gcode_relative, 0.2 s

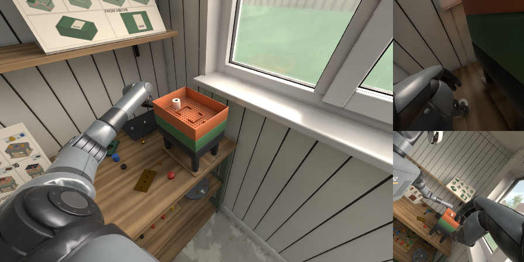R 362 -206 439, 11 57 -82, 14 80 58, 24, tips 16 26 124, 25 67 124, 6 67 125, -13 40 66. L 629 519 86, -4 -24 -97, -99 13 1, 48, tips 17 -14 123, 26 -79 125, 6 -79 125, -13 -40 67. Base. Head 30 42. Camera 124 41 614, 64 37 -67, 50 -87 0

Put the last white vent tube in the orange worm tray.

T1 G91 G1 X0.0 Y0.0 Z0.0 A0.0 B0.0 C0.0 S24.0
T2 G91 G1 X-0.3 Y-0.9 Z-2.2 A0.0 B0.0 C0.0 S47.7
